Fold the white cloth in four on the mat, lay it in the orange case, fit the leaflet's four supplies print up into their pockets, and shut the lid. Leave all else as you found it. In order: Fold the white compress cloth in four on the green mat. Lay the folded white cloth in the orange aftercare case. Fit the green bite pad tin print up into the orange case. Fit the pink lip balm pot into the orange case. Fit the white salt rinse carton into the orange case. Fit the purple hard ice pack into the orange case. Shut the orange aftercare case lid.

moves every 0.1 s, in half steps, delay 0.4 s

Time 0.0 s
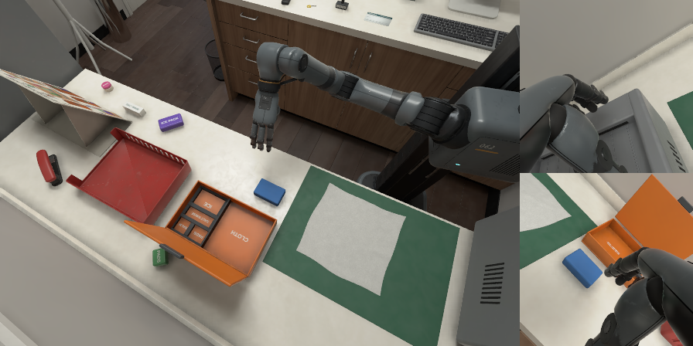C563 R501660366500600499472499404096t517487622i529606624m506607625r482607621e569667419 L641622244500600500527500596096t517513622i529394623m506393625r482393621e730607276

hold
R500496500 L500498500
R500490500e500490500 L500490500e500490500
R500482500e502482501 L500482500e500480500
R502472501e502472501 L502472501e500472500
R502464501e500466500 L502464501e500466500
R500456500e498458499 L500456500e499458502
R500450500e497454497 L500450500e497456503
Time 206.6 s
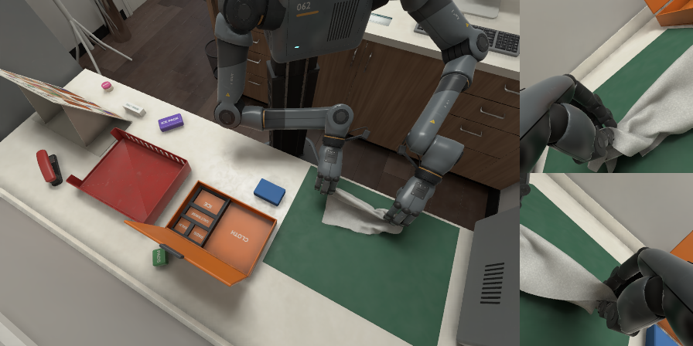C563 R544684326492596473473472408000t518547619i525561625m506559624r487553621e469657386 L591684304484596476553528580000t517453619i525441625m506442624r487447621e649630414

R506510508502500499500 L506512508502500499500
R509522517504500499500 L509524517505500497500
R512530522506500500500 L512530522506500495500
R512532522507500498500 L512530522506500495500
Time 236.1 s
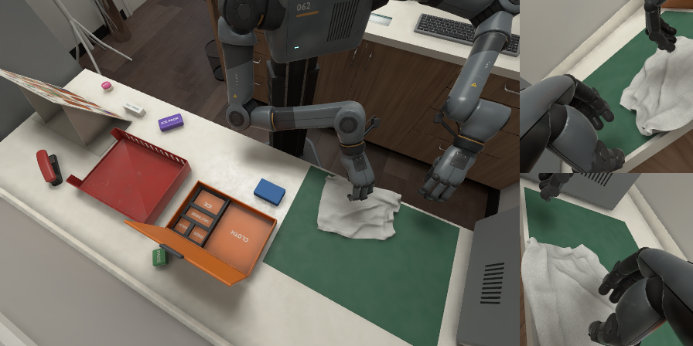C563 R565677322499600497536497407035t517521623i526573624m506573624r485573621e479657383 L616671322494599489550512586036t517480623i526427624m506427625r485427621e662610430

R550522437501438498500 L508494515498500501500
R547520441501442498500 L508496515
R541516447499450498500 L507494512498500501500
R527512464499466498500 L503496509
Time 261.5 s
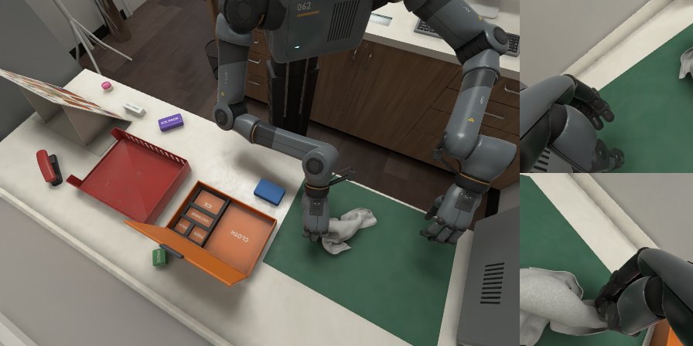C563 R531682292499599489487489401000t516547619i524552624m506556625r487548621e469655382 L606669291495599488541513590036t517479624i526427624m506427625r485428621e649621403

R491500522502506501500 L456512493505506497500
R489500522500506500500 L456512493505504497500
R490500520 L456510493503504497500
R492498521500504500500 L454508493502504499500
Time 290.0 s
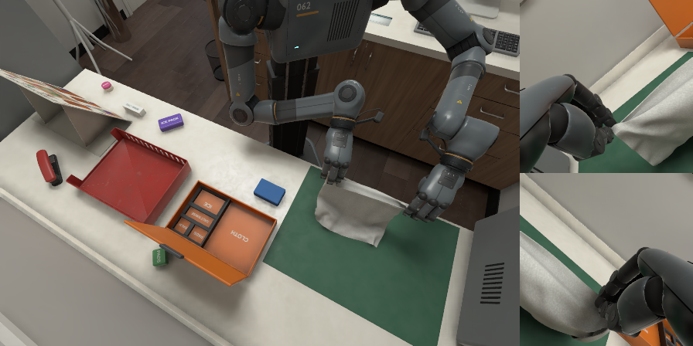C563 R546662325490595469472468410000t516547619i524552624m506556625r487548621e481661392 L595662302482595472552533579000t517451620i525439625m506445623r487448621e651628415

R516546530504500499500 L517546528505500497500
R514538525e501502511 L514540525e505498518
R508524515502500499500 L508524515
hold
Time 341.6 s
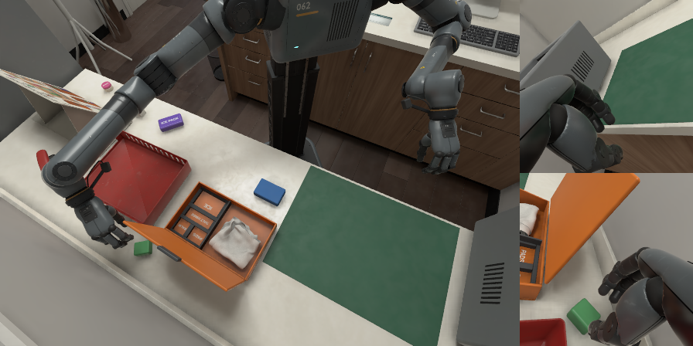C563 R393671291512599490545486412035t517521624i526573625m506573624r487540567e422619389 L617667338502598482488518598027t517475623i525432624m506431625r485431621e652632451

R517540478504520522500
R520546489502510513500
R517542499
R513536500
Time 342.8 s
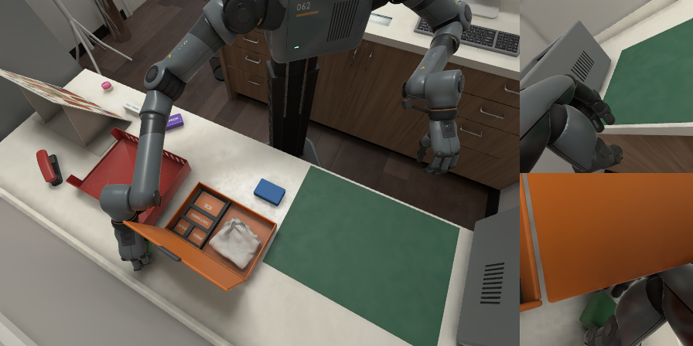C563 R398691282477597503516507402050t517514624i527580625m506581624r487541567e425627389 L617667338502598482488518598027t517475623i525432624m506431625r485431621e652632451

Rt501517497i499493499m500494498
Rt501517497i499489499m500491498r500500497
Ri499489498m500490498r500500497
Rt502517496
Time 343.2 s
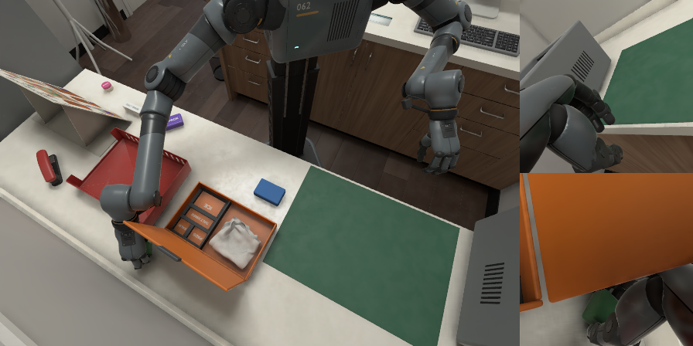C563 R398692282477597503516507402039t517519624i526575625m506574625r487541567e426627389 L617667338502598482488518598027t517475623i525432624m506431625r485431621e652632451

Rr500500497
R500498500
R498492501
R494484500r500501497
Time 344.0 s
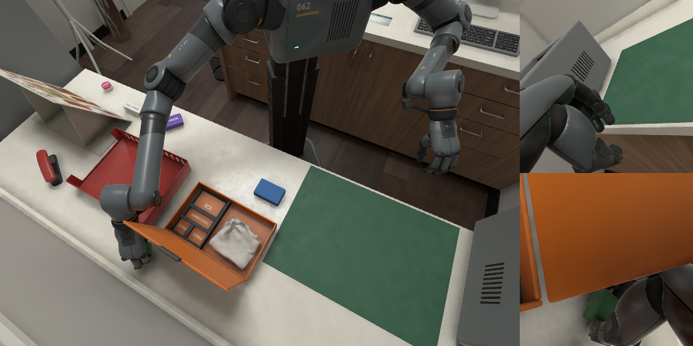C563 R398691282477597503516507402036t516521623i526574625m506573625r487541560e425626389 L617667338502598482488518598027t517475623i525432624m506431625r485431621e652632451

R490472499
hold
hold
hold
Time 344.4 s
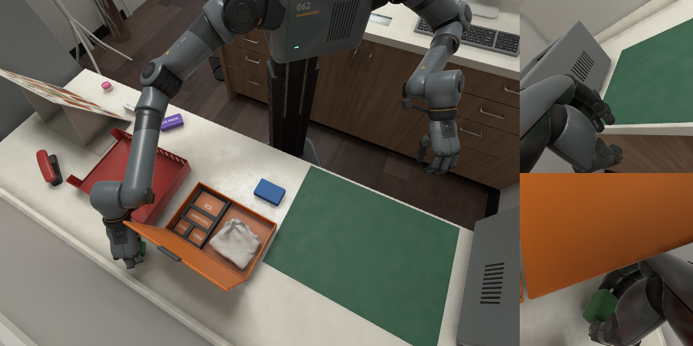C563 R396684282477597503516507402036t516521623i526574625m506573625r487542557e424624389 L617667338502598482488518598027t517475623i525432624m506431625r485431621e652632451

R486482513499502498500
R471462527497502495500
R460446543498500493500
R462442558497500491500
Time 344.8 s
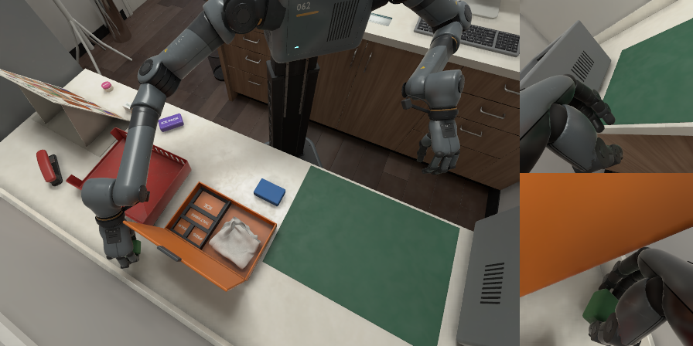C563 R395681282477597503516507402036t516521623i526574625m506573625r486543556e423622389 L617667338502598482488518598027t517475623i525432624m506431625r485431621e652632451

R488448578497502491500
R520462594498502491500
R545474603499500489500
R559480605499500489500
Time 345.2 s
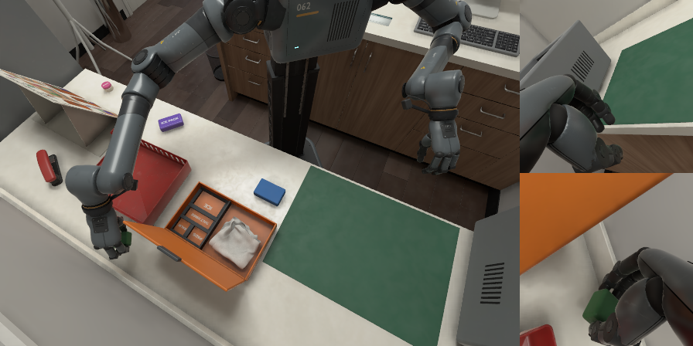C563 R389672288481598501516504401036t517521623i526574625m506573625r486543556e419618395 L617667338502598482488518598027t517475623i525432624m506431625r485431621e652632451

R570484596500502487500
R584486583501502484500
R601488561502502480500
R614492538504502478500
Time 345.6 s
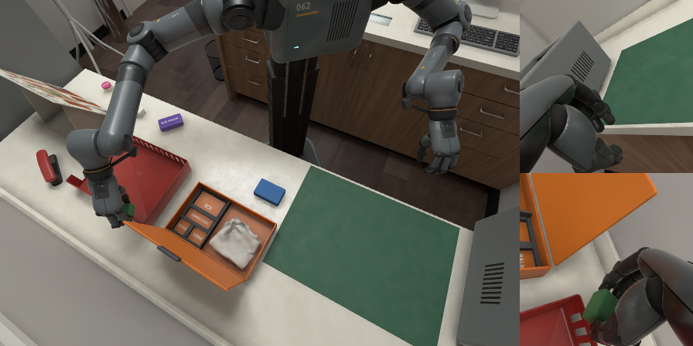C563 R394665308487599499516501401036t517521623i526574625m506573625r486543556e414614416 L617667338502598482488518598027t517475623i525432624m506431625r485431621e652632451

R621494515505504476500e508510515
R625496499503504474500e505512497
R625496493503502474500e503516488
R627494494503502474500e503520482
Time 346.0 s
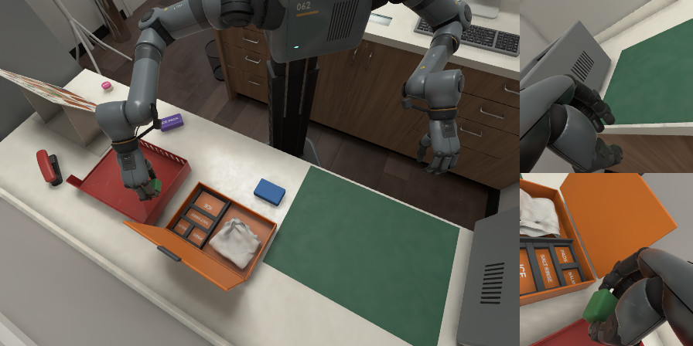C563 R414663324499600499515499401036t517521623i526573625m506573625r486543556e416616436 L617667338502598482488518598027t517475623i525432624m506431625r485431621e652632451

R624494495503504474500t503518496
R627494494502504473500
R626498491502502473500
R622500488502502471500
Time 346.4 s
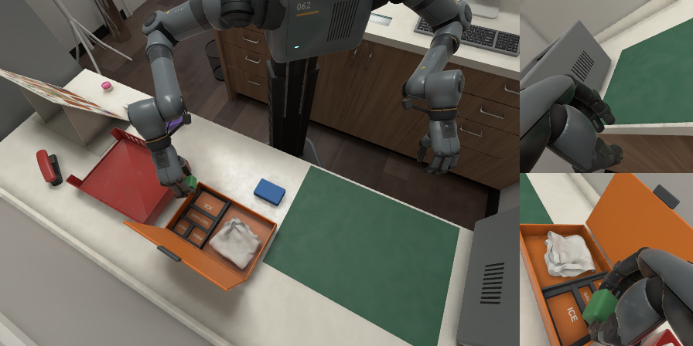C563 R442662324517599502512499401036t517521623i526573625m506573625r486543556e418619437 L617667338502598482488518598027t517475623i525432624m506431625r485431621e652632451

R618504481503502470500
R616506476503502468500
R613510471503500468500
R610516466504500466500
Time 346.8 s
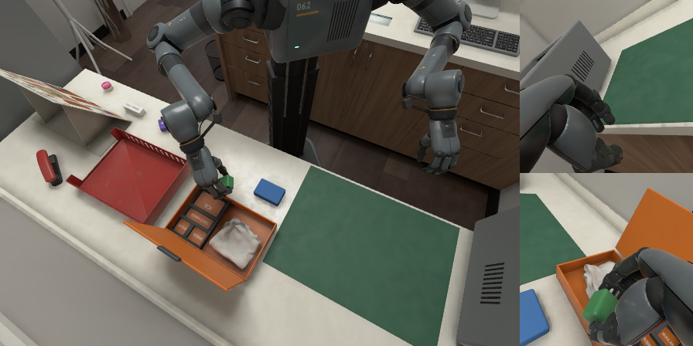C563 R470661322535594503510499400036t517521623i526574625m506573624r486543556e419625432 L617667338502598482488518598027t517475623i525432624m506431625r485431621e652632451

R607520461504500464500
R601522455502500463500
R598524452503500461500
R598528450503500461500
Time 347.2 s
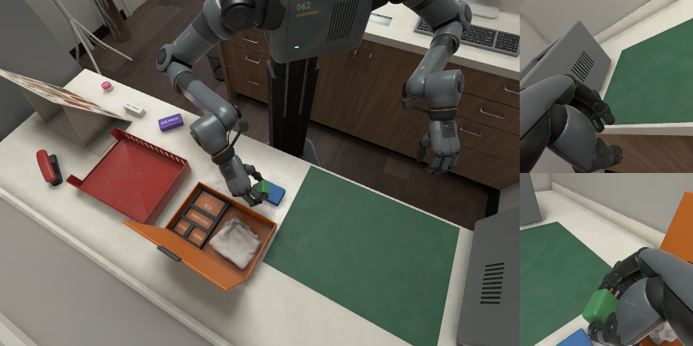C563 R495663317556583505509500400036t517521623i526574625m506573624r486543556e424635421 L617667338502598482488518598027t517475623i525432624m506431625r485431621e652632451

R596530449502500463500
R592534450504500466500
R578542456502502471500
R563550464501502482500
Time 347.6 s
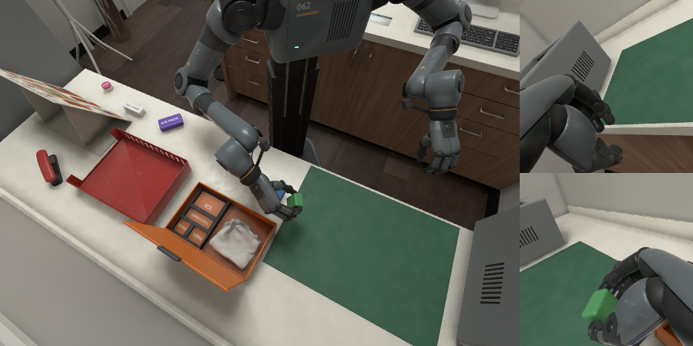C563 R518668307576564508510501400036t517521623i526574625m506573624r486543556e436647409 L617667338502598482488518598027t517475623i525432624m506431625r485431621e652632451

R545550474500502492500
R528542481
R511526491
hold
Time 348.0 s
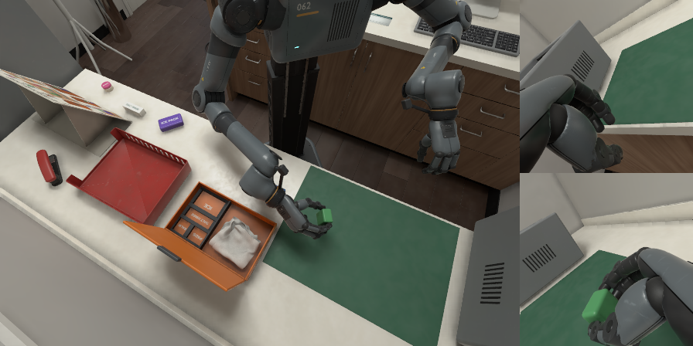C563 R537675298589544510510502401036t517521623i526574625m506573624r486543556e450654399 L617667338502598482488518598027t517475623i525432624m506431625r485431621e652632451

R498502499
hold
R498504499501500498500
R498516499500500494500
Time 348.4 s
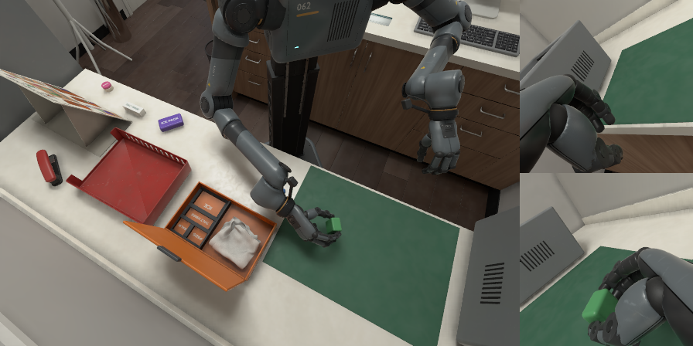C563 R543682294590542510510501401036t517521623i526574625m506573624r486543556e457656394 L617667338502598482488518598027t517475623i525432624m506431625r485431621e652632451

R498526499501500490500
R498528499501500490500
R498526499500500494500
R500522500
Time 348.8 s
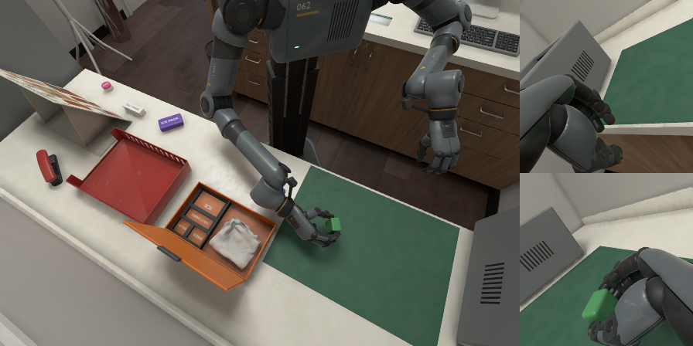C563 R543683294590541509510501400036t517521623i526574625m506573624r486543556e457656395 L617667338502598482488518598027t517475623i525432624m506431625r485431621e652632451

R501514502
R499508502
hold
R500500500
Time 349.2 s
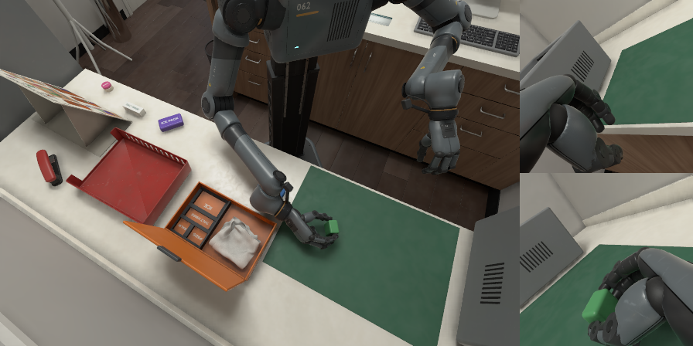C563 R542689294593536509510501400036t517521623i526574625m506573624r486543556e458657394 L617667338502598482488518598027t517475623i525432624m506431625r485431621e652632451

hold
hold
R500504500
R500508500
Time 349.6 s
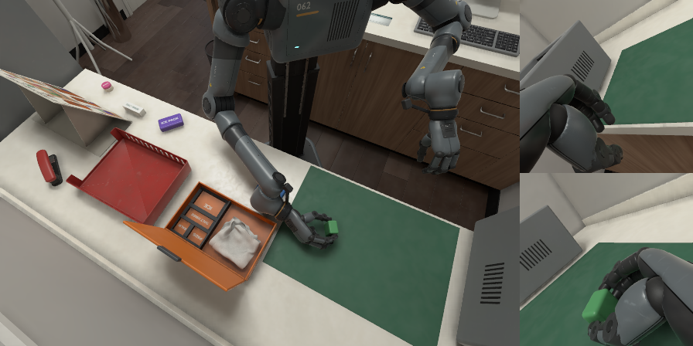C563 R542690294593536509510501400036t517521623i526574625m506573624r486543556e458657394 L617667338502598482488518598027t517475623i525432624m506431625r485431621e652632451

hold
Rt500518496
hold
hold
R500504500t500509498i500495499m500496499
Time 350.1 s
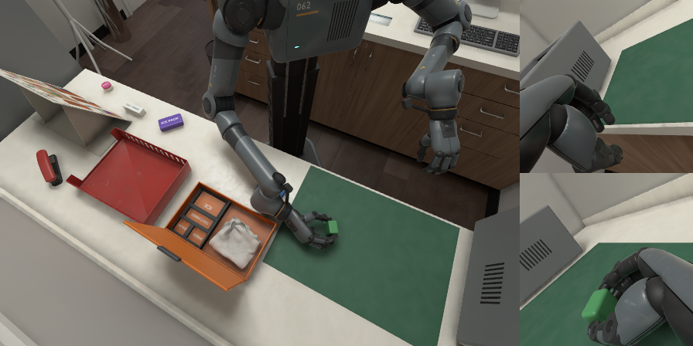C563 R542690294593536509510500400036t518521624i526573625m506573624r486543556e459657394 L617667338502598482488518598027t517475623i525432624m506431625r485431621e652632451

R500502500t501500500i500501500m500499500
Rt501499500m500501500
R500500500501500502500t501499500i500502500m500502500
R500492500501502519500t500499500i500502500m500503500e478488491
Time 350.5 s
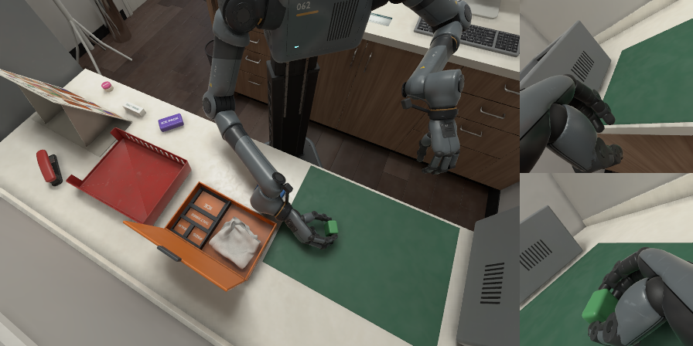C563 R542690294593536509510500400036t517520623i526573625m506573625r486543556e459657394 L617667338502598482488518598027t517475623i525432624m506431625r485431621e652632451

R499482502498502535500t500498500i500503500m500503500
R500474500497504545500t500492500i501508500m500508500r500499504
R500476500497506551500t500490500i501510500m500510500r500498506
R502476499498506556500t499491500r500498508
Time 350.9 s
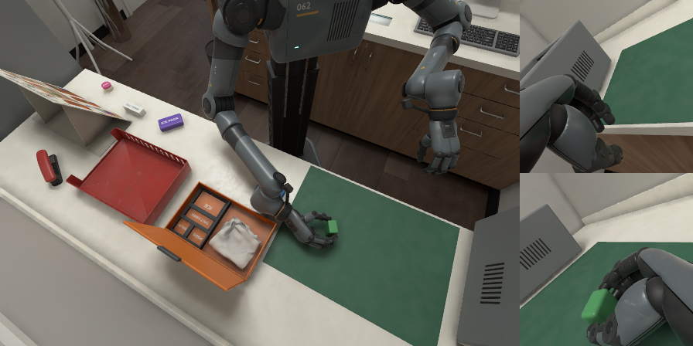C563 R542691294592538509510502400040t518518624i526575625m506575625r486543556e458657394 L617667338502598482488518598027t517475623i525432624m506431625r485431621e652632451

R507480498497504560500t499495500
R511486499497502560500r500500504
R513488500497500560500
R516490501497500560500r500500502
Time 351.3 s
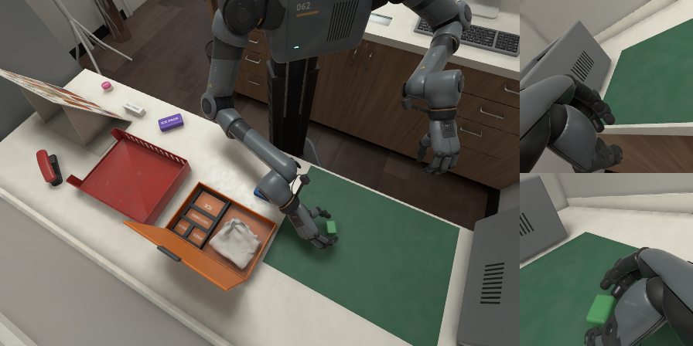C563 R542687294573568506506503400056t518511624i527584625m506583625r487541561e458657394 L617667338502598482488518598027t517475623i525432624m506431625r485431621e652632451

R518494501497500560500
R520498502497498560500
R522500502497498560500
R523500500497498560500
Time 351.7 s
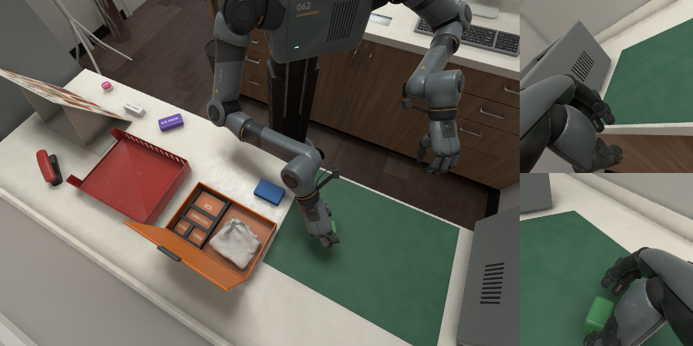C563 R542684294538593504503503400062t517507624i527586625m506586625r487540566e464656386 L617667338502598482488518598027t517475623i525432624m506431625r485431621e652632451

R525502501498498558500
R522502502498498558500
R522504504497498560500e573462459
R522504502497498560500e576454462
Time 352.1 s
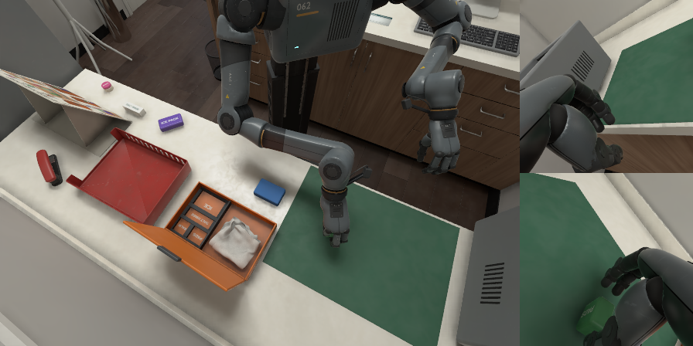C563 R545684294494600502502502400062t517507624i527586625m506586625r487540567e474651374 L617667338502598482488518598027t517475623i525432624m506431625r485431621e652632451

R521506500498498558500e582458476
R516504501497498547500e573470492
hold
R501500502500500506500
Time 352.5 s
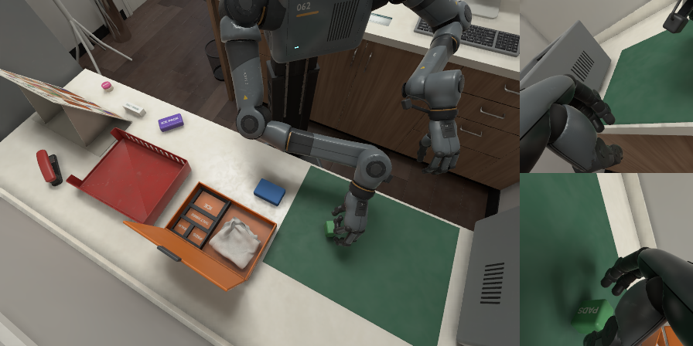C563 R548684294452588499502501400062t517507624i527586625m506586625r487540567e490644364 L617667338502598482488518598027t517475623i525432624m506431625r485431621e652632451

R498500501500500500500
R498500499
R496506499t500502500i500499500m500499500
R488514497t500507500i500496500m500497500r500500499
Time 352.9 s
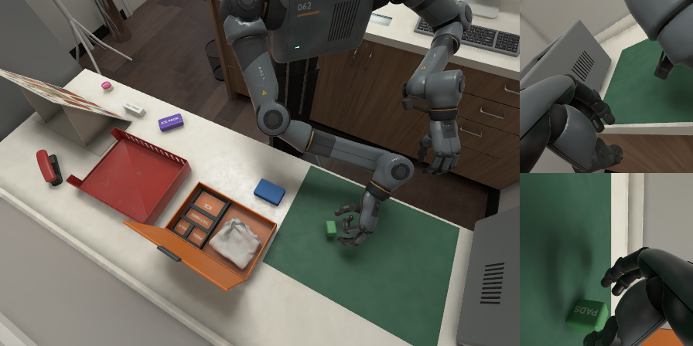C563 R550684294430572498503500400062t517507624i527586625m506586625r487540567e504637362 L617667338502598482488518598027t517475623i525432624m506431625r485431621e652632451

R480520496t500501500i500499500m500499500r500500499
R478522498t500505500i500497500m500497500
R482522499t500499500i500499500m500499500r500500501
R485520500i500499500r500500501
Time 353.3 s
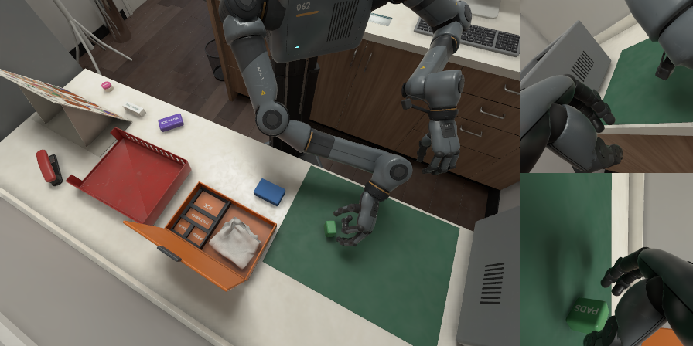C563 R549685294431572498503500400059t517509624i527585625m506585625r487540567e503638362 L617667338502598482488518598027t517475623i525432624m506431625r485431621e652632451

R490516499t500503500i500495500m500496500
Rt500509500i499490500m500490500
Rt500512500i499488500m500488500
Rt500511500i499490500m500489500
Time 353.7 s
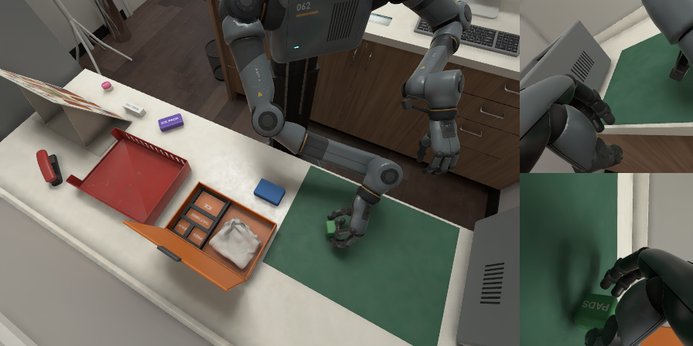C563 R545689293431572498503500400055t517511624i527583625m506583625r487540566e501639362 L617667338502598482488518598027t517475623i525432624m506431625r485431621e652632451

Rt500501500i500498500m500495500
Rt501503499i500498499m500498499r500500499
Rt501510498i500496499m500496498r500500497
Rt502517496i499493498m500494497
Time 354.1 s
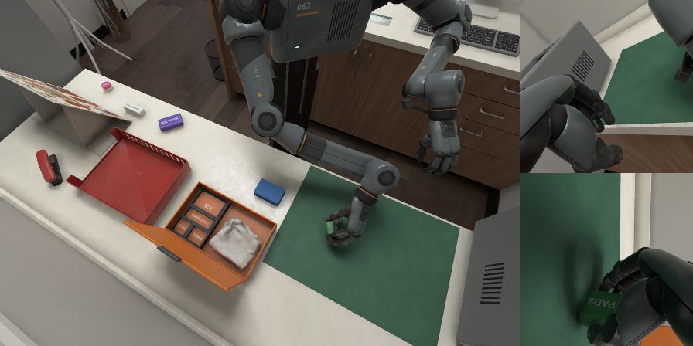C563 R544691293431572498503500400038t517519624i526573625m506573625r487540567e500640363 L617667338502598482488518598027t517475623i525432624m506431625r485431621e652632451

Rt501516497r500500497
Rt501517497i499491499m500492498r500500497
Rt501516497r500500497
Rr500500497
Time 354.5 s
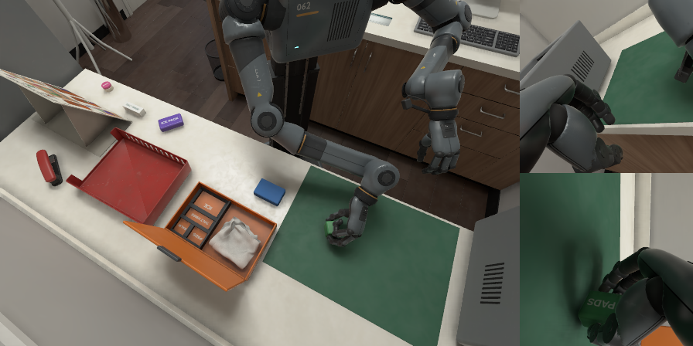C563 R544691293431572498503500400037t517519624i526572624m506572625r487540565e500640363 L617667338502598482488518598027t517475623i525432624m506431625r485431621e652632451

R500494500500500492500r500500497
R496482501502500478500
R492478500502500465500r500501497
R490480499501500454500
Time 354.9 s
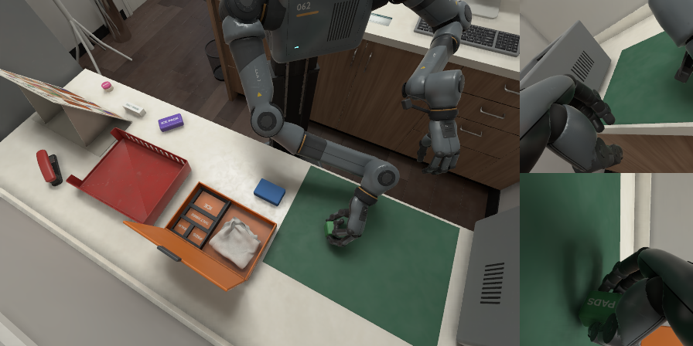C563 R544691293431572498503500400036t517520623i526572625m506572625r487540562e500640363 L617667338502598482488518598027t517475623i525432624m506431625r485431621e652632451

R489488501502500451500e431520515
R489492501502500451500r500501499e432518520
R490494499502502451500
R490496499502502451500
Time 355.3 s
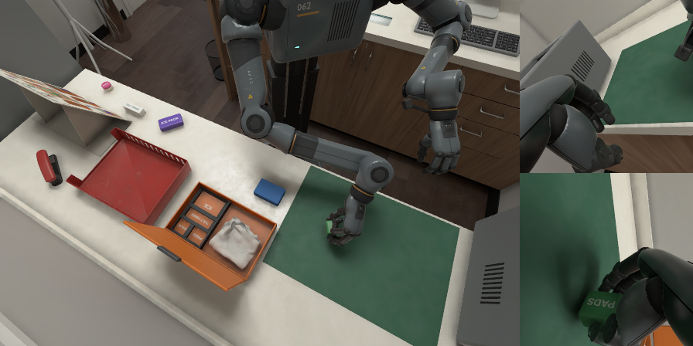C563 R544688293446584498503500400036t517520623i526572625m506572625r487541558e493642363 L617667338502598482488518598027t517475623i525432624m506431625r485431621e652632451

R490498499502500451500
R490498499502500451500
R490498499502500451500
R488500499503500449500
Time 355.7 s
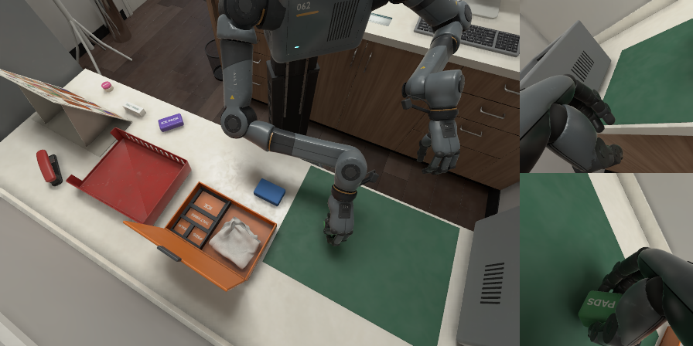C563 R543687293480598499503500400036t517520623i526572625m506572625r487542557e478646367 L617667338502598482488518598027t517475623i525432624m506431625r485431621e652632451

R490502499502500451500
R489504501500502450500e462512545
R489508501500502450500e466510544
R490510499501500454500e476510539
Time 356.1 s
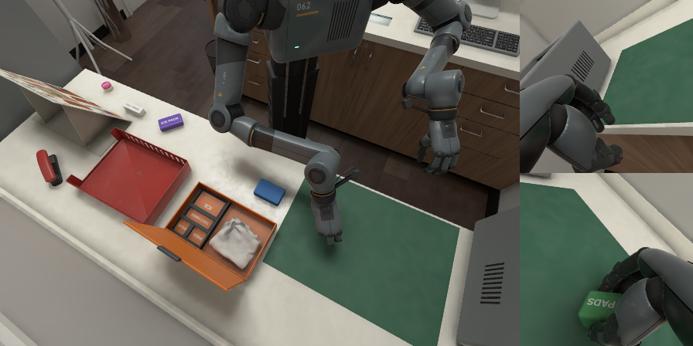C563 R543687293522597501503500400036t517520623i526572625m506572625r487542557e465652379 L617667338502598482488518598027t517475623i525432624m506431625r485431621e652632451

R492514498502500463500
R496518499501500475500
R498522501501500484500
R498522501500500485500
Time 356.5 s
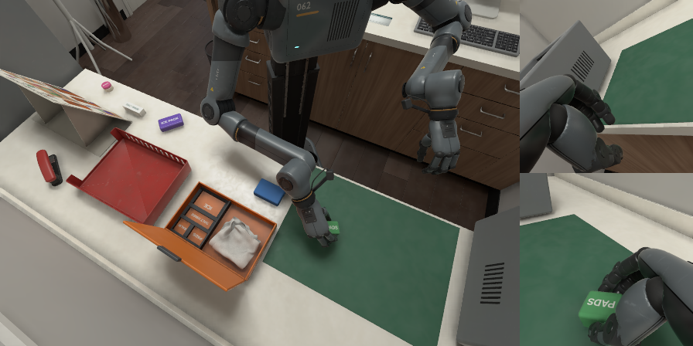C563 R542688293552585501503500400036t517520623i526572625m506572625r487542557e459654386 L617667338502598482488518598027t517475623i525432624m506431625r485431621e652632451

R498518501500502487500
hold
R500502500501500498500
hold
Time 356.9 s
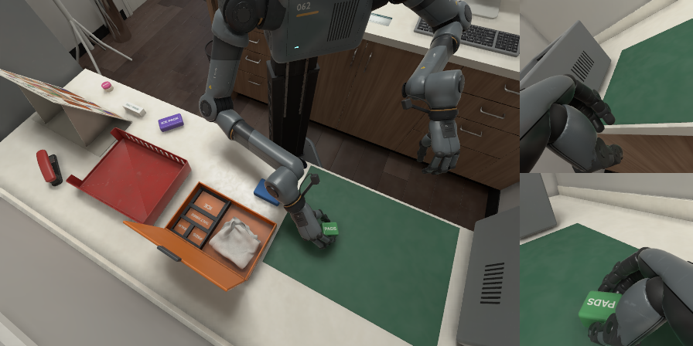C563 R541692293566575502503500400036t517520623i526572625m506572625r487542557e457655391 L617667338502598482488518598027t517475623i525432624m506431625r485431621e652632451

hold
Rt501509499i500495499m500496499
Rt500501500i500499500m500499500
Rt500499500i500501500m500501500
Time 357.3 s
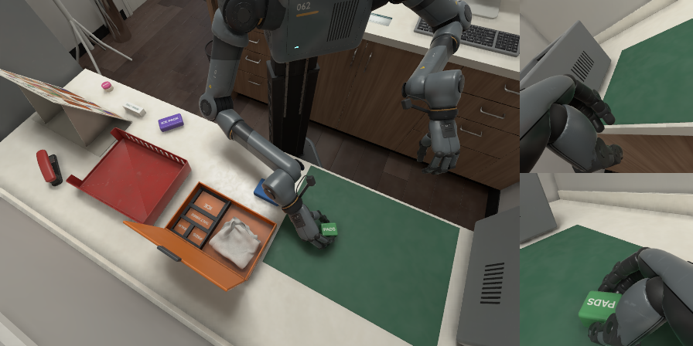C563 R541693293570572502503500400036t517520623i526572625m506572625r487542557e457656392 L617667338502598482488518598027t517475623i525432624m506431625r485431621e652632451

Rt500499500i500502500m500502500
Rt500499500i500503500m500502500
Rt500498500i500503500m500503500
Rt500495500i501506500m500505500r500499503
Rt500497500i500504500r500499505
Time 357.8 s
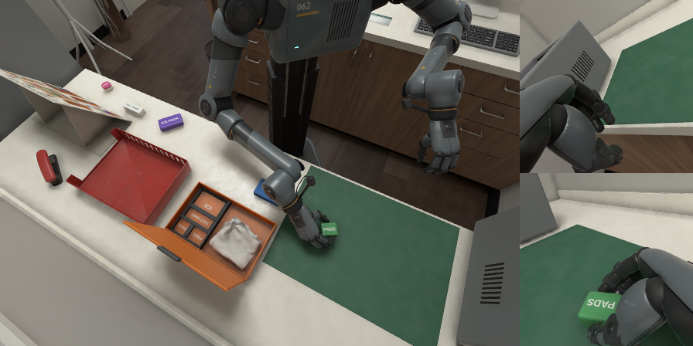C563 R541693293570572502503500400039t516518624i526573625m506573625r487542557e457655392 L617667338502598482488518598027t517475623i525432624m506431625r485431621e652632451

Rr500499505
Rr500499506
Rt501497500i500504500m500504500r500499505
R500498500t501496500m500505500
